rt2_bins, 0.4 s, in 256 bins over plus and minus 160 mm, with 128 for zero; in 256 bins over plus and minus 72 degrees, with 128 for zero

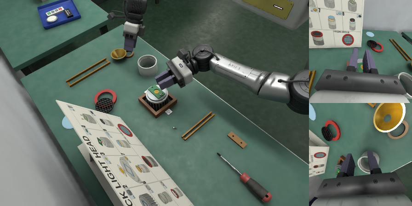R 573 -280 947, 42 7 -91, -68 -63 -37, 36. L 619 -24 966, 94 -26 -22, -26 -97 0, 17. Base. Camera 917 358 1537, -32 -47 -82, -76 64 -7

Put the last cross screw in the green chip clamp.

0 128 128 128 128 128 128 156 128 128 128 128 128 128 209 136 128 135
